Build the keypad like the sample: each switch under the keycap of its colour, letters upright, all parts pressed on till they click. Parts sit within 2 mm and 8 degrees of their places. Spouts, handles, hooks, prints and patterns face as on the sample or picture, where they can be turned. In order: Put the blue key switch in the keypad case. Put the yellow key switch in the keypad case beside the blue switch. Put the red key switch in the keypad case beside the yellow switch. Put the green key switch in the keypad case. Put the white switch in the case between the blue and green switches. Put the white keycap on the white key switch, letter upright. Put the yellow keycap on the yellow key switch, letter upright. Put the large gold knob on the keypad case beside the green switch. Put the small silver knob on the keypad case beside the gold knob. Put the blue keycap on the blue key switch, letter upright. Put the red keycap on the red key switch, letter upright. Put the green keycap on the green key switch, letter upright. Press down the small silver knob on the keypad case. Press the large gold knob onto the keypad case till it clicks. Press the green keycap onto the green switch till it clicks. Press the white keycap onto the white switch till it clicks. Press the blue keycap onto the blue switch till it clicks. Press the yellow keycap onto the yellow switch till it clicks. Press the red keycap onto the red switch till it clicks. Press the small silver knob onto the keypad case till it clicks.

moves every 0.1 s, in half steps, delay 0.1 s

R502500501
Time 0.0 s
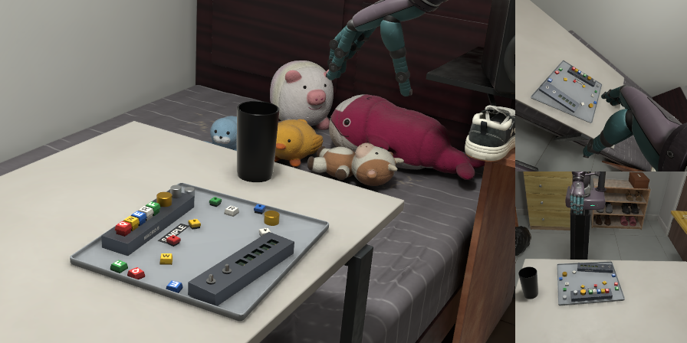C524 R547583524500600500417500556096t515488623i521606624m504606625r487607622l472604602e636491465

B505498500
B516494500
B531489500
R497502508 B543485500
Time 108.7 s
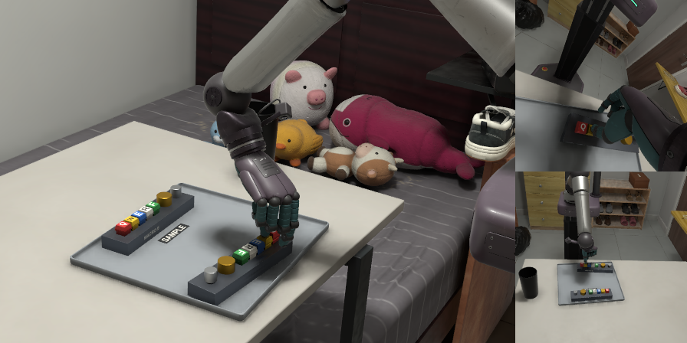C524 R517652531499600501565501424015t515527624i515569626m506544574r490540566l478539559e549534527

R505530498
R505516498t500497501
R505500498
R505490498t500496502
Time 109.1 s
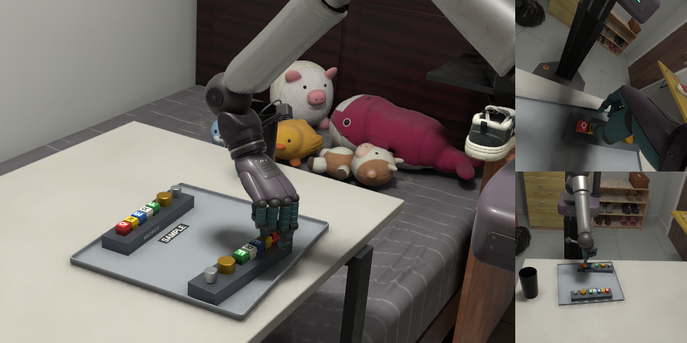C524 R517652530499600502565502424014t515527624i515569626m506544574r490540566l478539559e549534527

R506482502
R517482517t500497501
R527488531t500500499
R526500529t500501499e514502526
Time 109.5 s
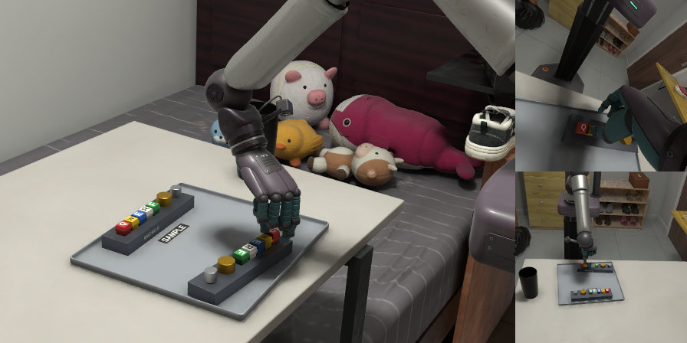C524 R518650532500600500566500424018t515524625i515569626m506544574r490540566l478539559e550533527

R515512518e509510527
R507528505t500501500
R502536501
R503534499
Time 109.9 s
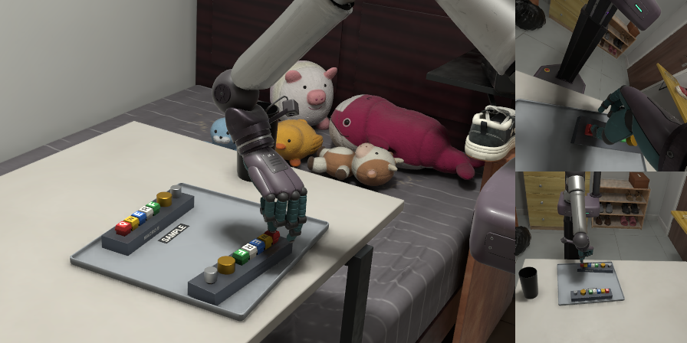C524 R520652535500600500565500424016t515525624i515569626m506544574r490540566l478539559e552533531

R503530499
R505514498
R506500496
R505488498t500498502
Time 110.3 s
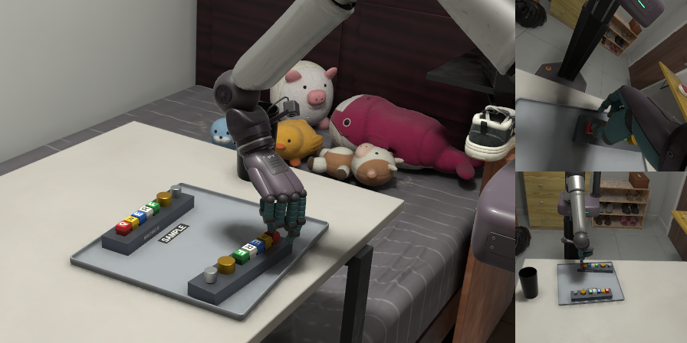C524 R520652535499600502565502424015t515527623i515569626m506544574r490540566l478539559e552533531

R505482498t500498502
R503482499
Rt500500499
hold
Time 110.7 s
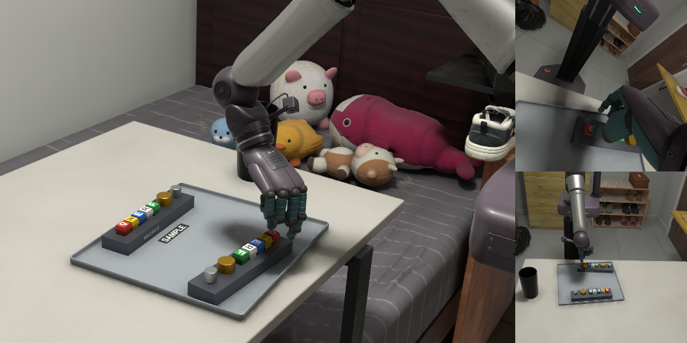C524 R520650535500600500566500424017t515525625i515569626m506544574r490540566l478539559e553532531

hold
hold
hold
R496496488t500502500i500496499m500500499
R482494472m500500498r500501499l501500499
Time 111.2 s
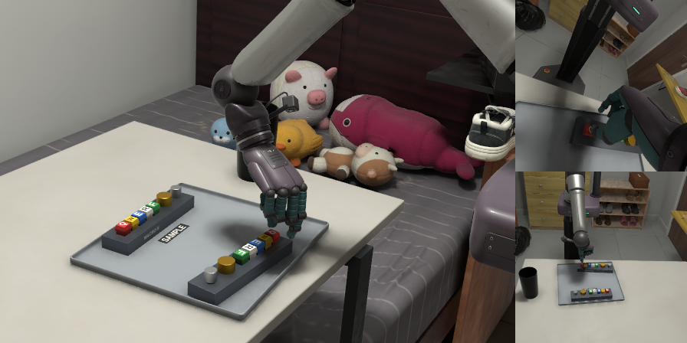C524 R520650534500600500565500424016t515525624i516568625m506544574r490540566l478539559e552532531

R462492446m500499500r500501500l501500500
R444494422i499502500m500500501r500500501
R431498404m500500501e462518452
R426498394
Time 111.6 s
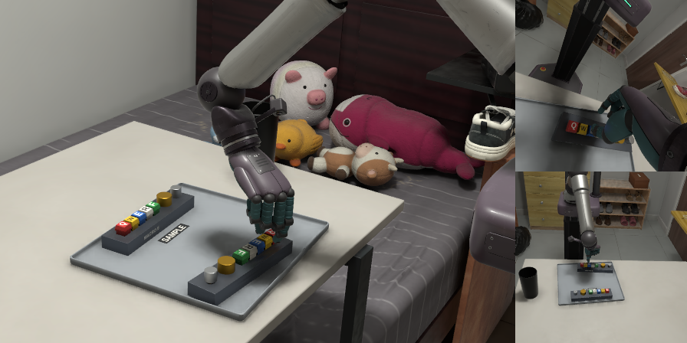C524 R512649523500600500565500424014t515527624i515567625m506544574r491540566l479539559e549533526

R424498393
R428498399
R442500419
R458500440
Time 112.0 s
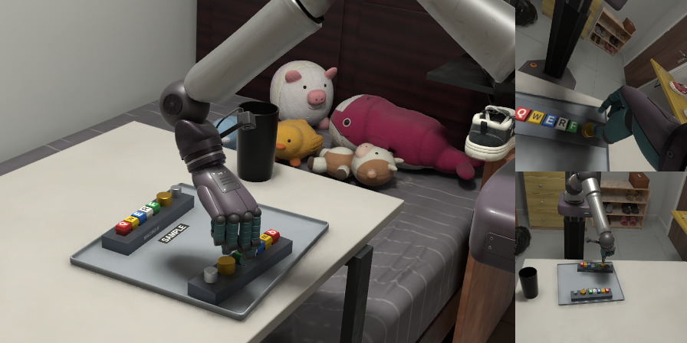C524 R499649506500600500566500424014t515527624i515567625m506544574r490540566l479539559e542538518

R478500466
hold
R500498496
hold
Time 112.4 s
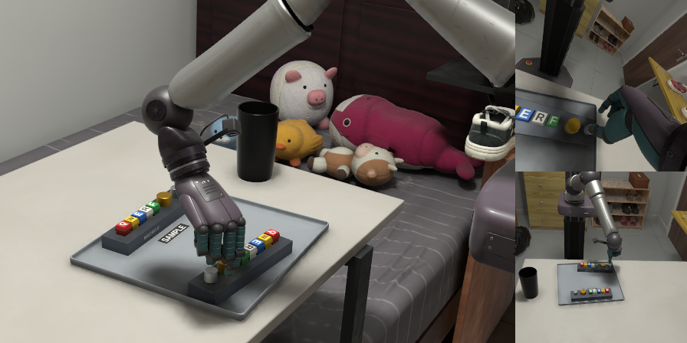C524 R496649502500600500565500424014t515527624i515567625m506544574r490540566l479539559e541539516

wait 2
R504506500
R504516500
R504532500
R502544501
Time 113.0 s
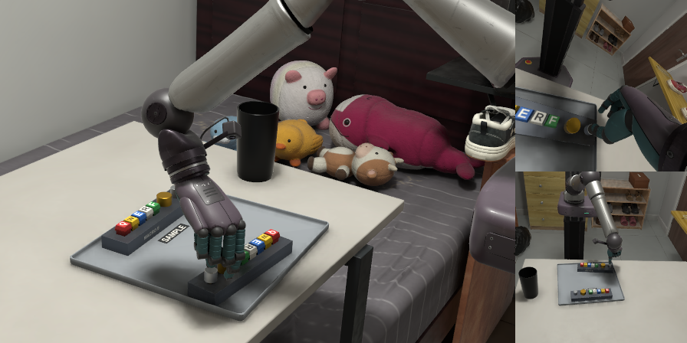C524 R496651501500600500565500424014t515527624i515567625m506544574r490540566l479539559e541540516

R502540501t499499500e484530496
Rt499498501
R507518498
R507498498t498498502
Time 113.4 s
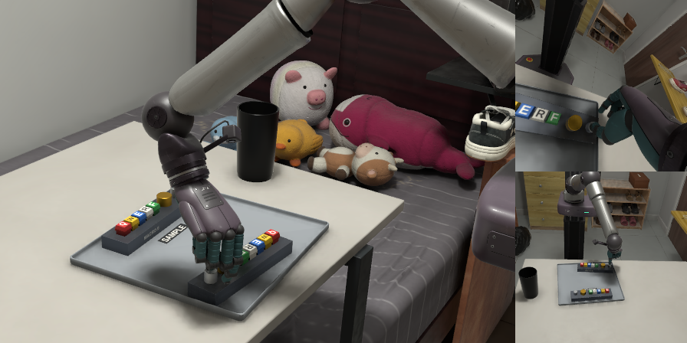C524 R496652502498600502565503424011t516529623i515567625m506544574r490540566l479539559e540541515

R507488498
R504480500t498496502
R504482500
Rt500499500
